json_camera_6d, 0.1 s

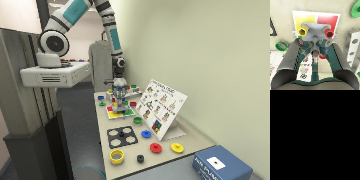R -114 51 922, -2 95 32, 51 -26 82, 21, tips 0 -18 146, 18 -6 146, 11 15 146, -11 14 146, -17 -6 146. Base. Camera 473, 2 -95 -32
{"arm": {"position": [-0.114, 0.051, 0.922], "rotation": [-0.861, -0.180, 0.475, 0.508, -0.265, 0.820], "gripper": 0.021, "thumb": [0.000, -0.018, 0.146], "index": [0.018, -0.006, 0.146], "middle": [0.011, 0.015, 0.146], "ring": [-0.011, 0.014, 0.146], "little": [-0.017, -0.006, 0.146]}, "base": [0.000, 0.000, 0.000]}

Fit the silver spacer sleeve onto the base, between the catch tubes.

{"arm": {"position": [-0.114, 0.056, 0.923], "rotation": [-0.861, -0.180, 0.476, 0.508, -0.268, 0.819], "gripper": 0.006, "thumb": [0.000, -0.008, 0.140], "index": [0.002, 0.000, 0.136], "middle": [0.004, 0.001, 0.138], "ring": [-0.003, 0.002, 0.138], "little": [-0.002, -0.002, 0.138]}, "base": [0.000, 0.000, 0.000]}
